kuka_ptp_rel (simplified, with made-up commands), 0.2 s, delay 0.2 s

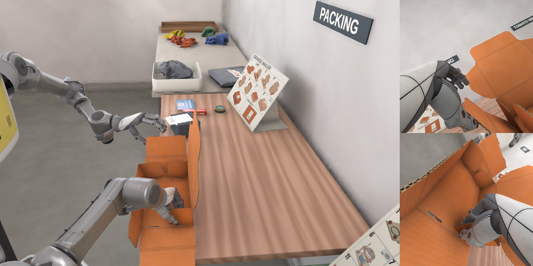R joints 41 46 -56 111 50 -51 -22, 624 -110 25, 39 -7 -92, 13 99 -2, 0, tips 17 43 133, 25 56 135, 7 56 133, -11 56 130. L joints 12 59 -51 122 -59 -44 111, 558 202 145, 78 -25 -58, -58 9 -81, 73, tips 11 -4 134, 25 -94 135, 6 -94 135, -11 -95 131. Torso joints 718. Base. Camera 635 -819 756, 8 86 -51, 100 -8 1

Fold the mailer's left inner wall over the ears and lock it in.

R: PTP_REL {A1 -0.04, A2 -0.04, A3 -0.03, A4 -0.03, A5 -0.08, A6 0.03, A7 0.01}
R: GRIP(0.1)
L: PTP_REL {A1 2.93, A2 -8.10, A3 -1.17, A4 0.99, A5 4.32, A6 -11.61, A7 -5.61}
L: GRIP(78.6)
L: SET_index({index_x 0.0, index_y -1.9, index_z 0.0})
L: SET_ring({ring_x 0.0, ring_y -1.9, ring_z 0.0})
